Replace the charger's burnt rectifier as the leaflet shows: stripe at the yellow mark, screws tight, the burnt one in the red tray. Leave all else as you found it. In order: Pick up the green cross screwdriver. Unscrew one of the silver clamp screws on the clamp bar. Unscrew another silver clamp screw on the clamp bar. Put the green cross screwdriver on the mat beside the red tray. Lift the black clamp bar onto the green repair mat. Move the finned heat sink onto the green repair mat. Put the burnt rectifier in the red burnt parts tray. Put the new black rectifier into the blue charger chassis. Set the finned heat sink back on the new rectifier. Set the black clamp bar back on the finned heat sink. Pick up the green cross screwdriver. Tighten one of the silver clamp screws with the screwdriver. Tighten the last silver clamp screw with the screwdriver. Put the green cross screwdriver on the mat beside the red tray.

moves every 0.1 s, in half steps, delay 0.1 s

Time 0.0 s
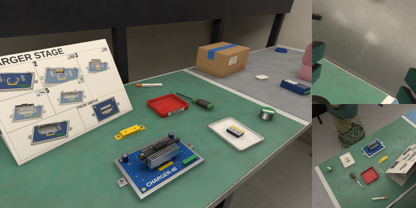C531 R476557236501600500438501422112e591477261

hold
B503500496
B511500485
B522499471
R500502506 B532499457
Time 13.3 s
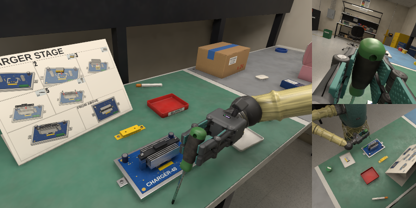C531 R525572329426500433433500574032e670525325

R509516513522502475500
R507516511524502474500
R505514508526500472500
R506514506526500468500
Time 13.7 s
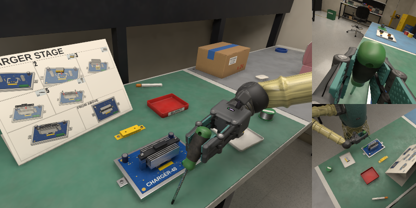C531 R529574332427524436433499575031e668512317

R502514502526500468500
R502510502528500470500
R504506504528500468500
R504504504528500468500
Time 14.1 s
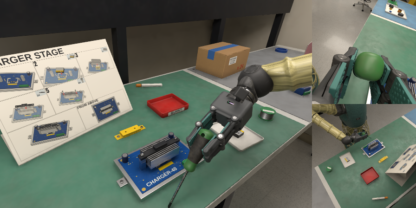C531 R530575333435550442434500575031e660496308

R502504502528500468500
R502504502528500468500
R502504502528500470500
R502502502524500472500
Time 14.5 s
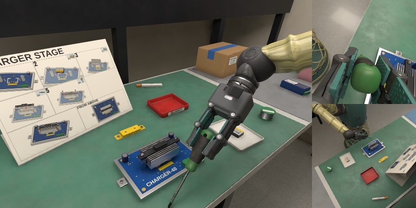C531 R531576334447570452433500575032e651485299

R500502502517500479500e454462461
R500502502511500489500
hold
hold
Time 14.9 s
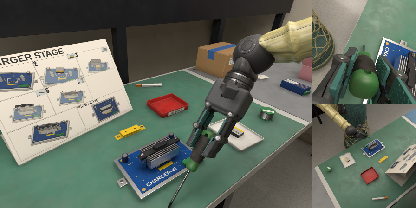C531 R532576334455580460433500575031e643477291

hold
R496496500502500496500
R494486500504500496500
R484462503507500492500
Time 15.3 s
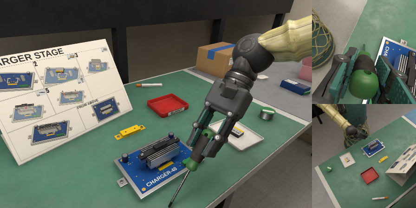C531 R531576334456581461433500575031e642476290

R469436508511500487500
R447420513517500481500
R431414517524500476500
R423418519526500470500
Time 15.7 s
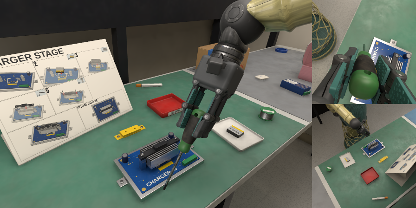C531 R521559338468591472433500575031e623466277

R417424519528500468500
R410438520530500468500e358488440
R413452518530500468500e359500449
R429480515524500476500
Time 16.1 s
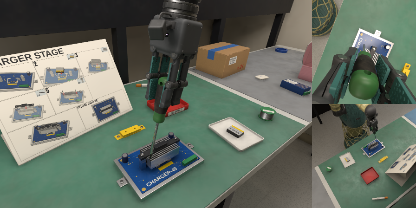C531 R503544342492599492433501575031e592463264

R451506509517500483500
R480516507
R496512504
hold
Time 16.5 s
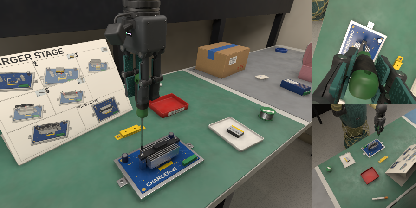C531 R496546343500600500433500575031e581465261

hold
hold
R500512500
R502522500
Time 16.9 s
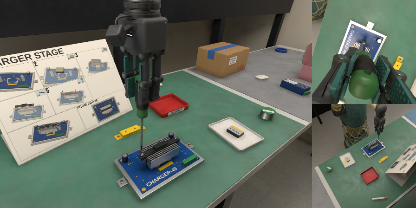C531 R496547343500600500433500575031e581465262

R502520500
R500510500500498500500
R500508500500482500500
R500510500500458500500
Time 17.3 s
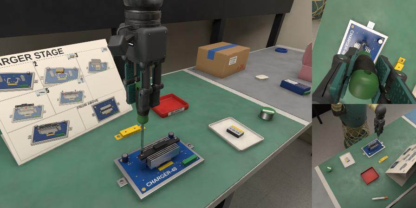C531 R496550343500600500432500573031e581465262

R498508500500426500500e543508551
R496508500500402500500e556514570
R498508502498390500500e561520580
R498506502498386500500e559526582
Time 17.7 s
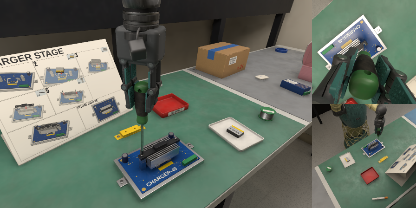C531 R496551343501600501402500522031e588466271

R498506500498386500500
R498506498498386500500
R500506498498386500500e547540579
R500506498498388500500
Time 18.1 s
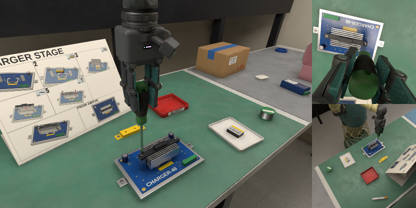C531 R495551343500600501427501432031e602474291

R500504498498388500500
R500504496498386498500e531548570
R500504496498386498500
R502504498498388500500
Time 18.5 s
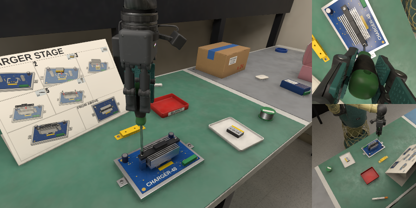C531 R495551343500600501504501400031e609483305

R504504498498388500500e524552560
R502504496498386500500
R502504498498386498500
R502504498498388498500e513552551
